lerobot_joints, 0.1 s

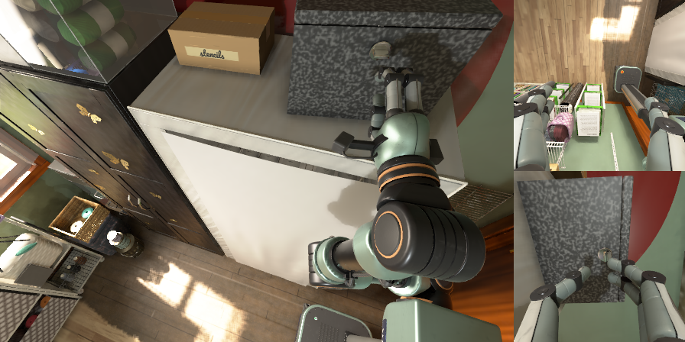R joints 114 -16 76 -95 -96 -10, 360 -347 1898, 19 -98 -1, 2 -1 100, 24, tips 0 -21 146, 12 19 147, -12 19 147. L joints 18 133 89 -47 109 -91, 324 498 1539, 0 0 -100, 0 -100 0, 126, tips 0 75 145, 12 -74 147, -12 -74 147. Torso joints 885. Camera 439 -3 2140, 21 -50 -84, -95 -32 -5
{"right_j1.pos": 113.7, "right_j2.pos": -16.1, "right_j3.pos": 75.9, "right_j4.pos": -95.0, "right_j5.pos": -96.2, "right_j6.pos": -10.1, "right_grip.pos": 19, "right_thumb_x.pos": 0.0, "right_thumb_y.pos": -21.2, "right_thumb_z.pos": 145.5, "right_index_x.pos": 11.5, "right_index_y.pos": 19.4, "right_index_z.pos": 146.9, "right_middle_x.pos": -11.5, "right_middle_y.pos": 19.4, "right_middle_z.pos": 146.9, "left_j1.pos": 18.3, "left_j2.pos": 133.2, "left_j3.pos": 89.1, "left_j4.pos": -47.0, "left_j5.pos": 108.9, "left_j6.pos": -90.7, "left_grip.pos": 100, "left_thumb_x.pos": 0.0, "left_thumb_y.pos": 75.1, "left_thumb_z.pos": 145.4, "left_index_x.pos": 11.5, "left_index_y.pos": -74.1, "left_index_z.pos": 146.5, "left_middle_x.pos": -11.5, "left_middle_y.pos": -74.1, "left_middle_z.pos": 146.5, "t1.pos": 885.4}

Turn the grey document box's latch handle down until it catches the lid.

{"right_j1.pos": 114.0, "right_j2.pos": -16.0, "right_j3.pos": 76.0, "right_j4.pos": -95.8, "right_j5.pos": -95.6, "right_j6.pos": -9.8, "right_grip.pos": 19, "right_thumb_x.pos": 0.0, "right_thumb_y.pos": -21.2, "right_thumb_z.pos": 145.6, "right_index_x.pos": 11.5, "right_index_y.pos": 19.7, "right_index_z.pos": 147.0, "right_middle_x.pos": -11.5, "right_middle_y.pos": 19.7, "right_middle_z.pos": 147.0, "left_j1.pos": 18.3, "left_j2.pos": 133.2, "left_j3.pos": 89.1, "left_j4.pos": -47.0, "left_j5.pos": 108.9, "left_j6.pos": -90.7, "left_grip.pos": 100, "left_thumb_x.pos": 0.0, "left_thumb_y.pos": 75.1, "left_thumb_z.pos": 145.4, "left_index_x.pos": 11.5, "left_index_y.pos": -74.1, "left_index_z.pos": 146.5, "left_middle_x.pos": -11.5, "left_middle_y.pos": -74.1, "left_middle_z.pos": 146.5, "t1.pos": 885.4}
